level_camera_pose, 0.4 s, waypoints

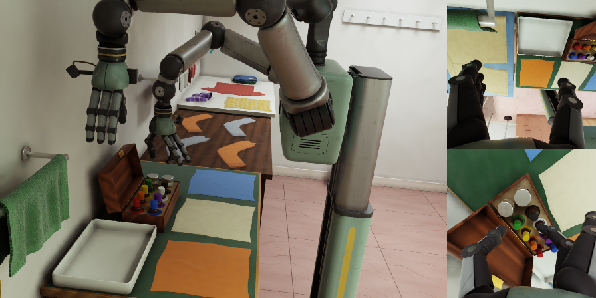R -171 565 1494, -1 100 -1, 84 0 -55, 53, tips 0 -36 145, 23 101 131, 0 34 147, -23 102 129. L -223 310 989, 0 100 0, 9 0 100, 126, tips 0 76 145, 23 -74 147, 0 -74 147, -23 -74 147. Base. Camera 733, 3 33 94, 100 -8 0
R457641623499600499584500445053t500500500i500500500m500500500r500500500 L444578497500600500509500600126t500500500i500500500m500500500r500500500 B500500500

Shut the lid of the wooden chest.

R457641623499600499584500445104t500470502i500480513m500530502r500478514
